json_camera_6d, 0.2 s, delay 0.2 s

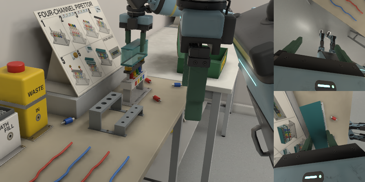R -6 -159 1200, -3 92 38, 93 16 -32, 43. L 78 3 467, -4 92 38, 10 -37 92, 110. Base. Camera 502, 4 -92 -38
{"right": {"position": [-0.006, -0.159, 1.200], "rotation": [0.356, -0.349, 0.867, 0.934, 0.163, -0.318], "gripper": 0.043}, "left": {"position": [0.078, 0.003, 0.467], "rotation": [-0.994, -0.075, 0.080, 0.103, -0.374, 0.922], "gripper": 0.110}, "base": [0.000, 0.000, 0.000]}

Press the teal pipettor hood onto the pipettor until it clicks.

{"right": {"position": [-0.006, -0.153, 1.201], "rotation": [0.356, -0.349, 0.867, 0.934, 0.165, -0.317], "gripper": 0.033}, "left": {"position": [0.078, 0.003, 0.467], "rotation": [-0.994, -0.075, 0.081, 0.103, -0.374, 0.922], "gripper": 0.110}, "base": [0.000, 0.000, 0.000]}
